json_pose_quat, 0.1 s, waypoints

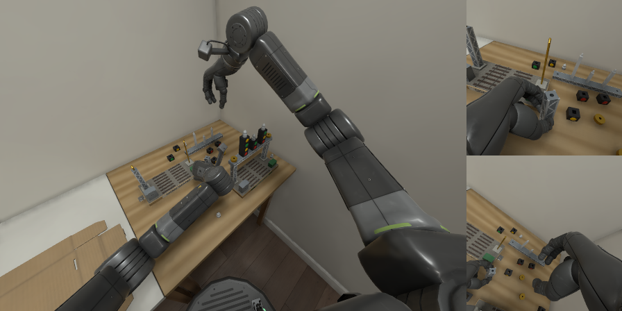R 602 -89 343, -1 -1 -100, 87 49 -1, 33, tips 15 23 124, 23 71 126, 6 71 125, -10 40 66, -22 39 59. L 576 -34 66, 62 -34 -71, -48 -88 0, 13, tips 15 -34 124, 23 -62 125, 6 -61 125, -10 -40 63, -21 -39 57. Base. Head -14 41. Camera 110 -21 591, 68 -18 -71, -24 -97 2
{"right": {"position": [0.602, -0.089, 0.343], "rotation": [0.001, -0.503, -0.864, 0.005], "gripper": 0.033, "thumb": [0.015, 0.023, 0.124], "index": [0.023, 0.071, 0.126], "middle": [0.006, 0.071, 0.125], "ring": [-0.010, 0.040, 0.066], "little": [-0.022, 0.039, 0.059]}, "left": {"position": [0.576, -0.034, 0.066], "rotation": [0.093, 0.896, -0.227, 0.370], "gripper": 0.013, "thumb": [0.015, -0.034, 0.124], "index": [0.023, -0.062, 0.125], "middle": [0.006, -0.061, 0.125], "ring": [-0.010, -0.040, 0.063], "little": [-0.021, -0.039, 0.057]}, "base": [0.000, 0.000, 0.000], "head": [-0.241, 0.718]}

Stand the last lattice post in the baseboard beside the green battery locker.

{"right": {"rotation": [-0.003, -0.502, -0.865, -0.001], "gripper": 0.034, "index": [0.023, 0.072, 0.125], "middle": [0.006, 0.072, 0.125], "ring": [-0.010, 0.039, 0.066], "little": [-0.021, 0.039, 0.059]}, "left": {"position": [0.579, -0.032, 0.105], "gripper": 0.000, "thumb": [0.017, -0.054, 0.117], "index": [0.022, -0.052, 0.122], "middle": [0.005, -0.051, 0.121], "ring": [-0.010, -0.040, 0.060], "little": [-0.020, -0.040, 0.055]}}
